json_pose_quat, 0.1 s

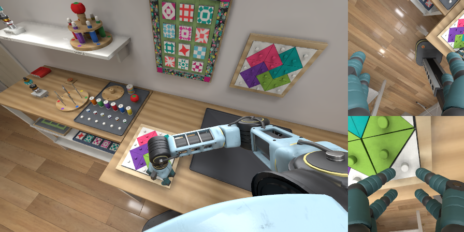R 296 -34 56, -8 7 -99, -76 -65 1, 27, tips 19 -22 131, 19 22 131, -19 22 131, -19 -22 131. L 472 392 552, 0 0 -100, 0 -100 0, 112, tips 19 66 131, 19 -66 131, -19 -66 131, -19 66 131. Base. Head -21 52. Camera 124 -26 685, 57 -22 -79, -36 -93 0
{"right": {"position": [0.296, -0.034, 0.056], "rotation": [0.014, -0.906, 0.420, 0.049], "gripper": 0.027, "thumb": [0.019, -0.022, 0.131], "index": [0.019, 0.022, 0.131], "middle": [-0.019, 0.022, 0.131], "ring": [-0.019, -0.022, 0.131]}, "left": {"position": [0.472, 0.392, 0.552], "rotation": [0.000, 1.000, 0.000, -0.001], "gripper": 0.112, "thumb": [0.019, 0.066, 0.131], "index": [0.019, -0.066, 0.131], "middle": [-0.019, -0.066, 0.131], "ring": [-0.019, 0.066, 0.131]}, "base": [0.000, 0.000, 0.000], "head": [-0.368, 0.908]}

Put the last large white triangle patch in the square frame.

{"right": {"position": [0.294, -0.053, 0.088], "rotation": [0.014, -0.906, 0.421, 0.049], "gripper": 0.086, "thumb": [0.019, -0.056, 0.131], "index": [0.019, 0.056, 0.131], "middle": [-0.019, 0.056, 0.131], "ring": [-0.019, -0.056, 0.131]}}
